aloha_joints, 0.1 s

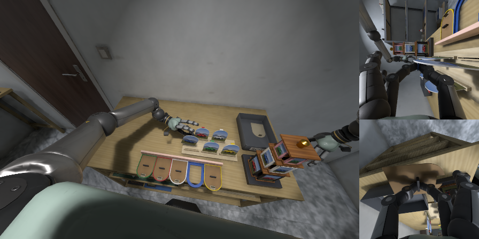R joints 89 52 -123 36 -67 41 -91, 553 -592 130, 4 25 -97, -99 16 0, 0, tips 0 -11 143, 23 77 146, 0 6 146, -23 77 145. L joints 58 27 -76 57 -70 60 1, 506 20 169, -35 -92 -14, 7 13 -99, 0, tips 0 7 144, 23 -82 143, 0 -9 146, -23 -81 144. Torso joints 821. Base. Head 11 50. Camera 133 12 743, 63 13 -77, 19 -98 0
[1.009, 0.480, -1.329, 0.987, -1.215, 1.043, 0.012, 0.00, 0.000, 0.007, 0.144, 0.023, -0.082, 0.143, 0.000, -0.009, 0.146, -0.023, -0.081, 0.144, 1.546, 0.908, -2.149, 0.634, -1.177, 0.710, -1.587, 0.00, 0.000, -0.011, 0.143, 0.023, 0.077, 0.146, 0.000, 0.006, 0.146, -0.023, 0.077, 0.145, 0.821, 0.000, 0.000, 0.000, 0.196, 0.872]

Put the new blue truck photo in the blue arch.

[0.923, 0.642, -1.154, 1.279, -1.202, 0.866, 0.050, 0.00, 0.000, 0.000, 0.141, 0.023, -0.080, 0.145, 0.000, 0.002, 0.140, -0.023, -0.079, 0.145, 1.548, 0.913, -2.145, 0.642, -1.178, 0.704, -1.586, 0.00, 0.000, 0.002, 0.137, 0.023, 0.077, 0.145, 0.000, -0.016, 0.134, -0.023, 0.077, 0.145, 0.821, 0.000, 0.000, 0.000, 0.196, 0.872]
